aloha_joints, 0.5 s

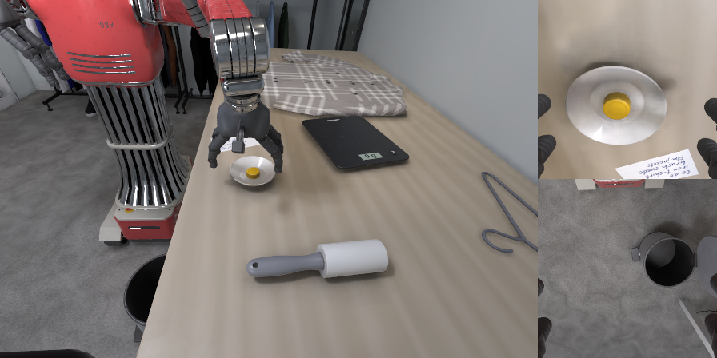R joints 115 10 -86 86 105 -98 -13, 505 34 966, 0 0 -100, 0 100 0, 126, tips 18 -74 147, 18 74 147, -18 74 147, -18 -74 147. L joints 109 34 -121 27 -68 100 -106, 628 505 848, -26 3 -96, -12 -99 0, 121, tips 18 69 147, 18 -68 147, -18 -68 147, -18 68 147. Torso joints 291. Camera 1063 513 1159, -76 7 -64, 5 100 5
[1.900, 0.585, -2.115, 0.473, -1.180, 1.744, -1.859, 0.96, 0.018, 0.069, 0.147, 0.018, -0.068, 0.147, -0.018, -0.068, 0.147, -0.018, 0.068, 0.147, 2.004, 0.175, -1.494, 1.497, 1.825, -1.710, -0.222, 1.00, 0.018, -0.074, 0.147, 0.018, 0.074, 0.147, -0.018, 0.074, 0.147, -0.018, -0.074, 0.147, 0.291]

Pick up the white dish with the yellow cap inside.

[1.883, 0.665, -2.115, 0.597, -1.194, 1.674, -1.820, 0.96, 0.018, 0.069, 0.147, 0.018, -0.069, 0.147, -0.018, -0.069, 0.147, -0.018, 0.069, 0.147, 2.004, 0.176, -1.494, 1.497, 1.825, -1.710, -0.222, 1.00, 0.018, -0.074, 0.147, 0.018, 0.074, 0.147, -0.018, 0.074, 0.147, -0.018, -0.074, 0.147, 0.291]
